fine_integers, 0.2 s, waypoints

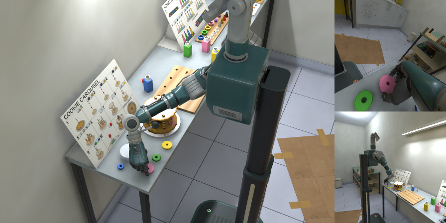R 358 127 15, -19 -10 -98, -46 89 -1, 33, tips 15 13 124, 15 79 125, 6 44 72, -10 40 63, -21 39 57. Base. Camera -202 1114 1530, 29 -63 -72, -92 -40 -2
35808,12747,1489,6899,-28511,854,3291,1513,1338,12427,1483,7885,12543,648,4373,7184,-956,4001,6338,-2084,3903,5718,0,0,0

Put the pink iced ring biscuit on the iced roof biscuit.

35875,12597,2363,6898,-28513,857,1667,1611,2262,12308,1583,6885,12443,648,4373,6885,-956,4001,6038,-1984,3903,5418,4,-4,0
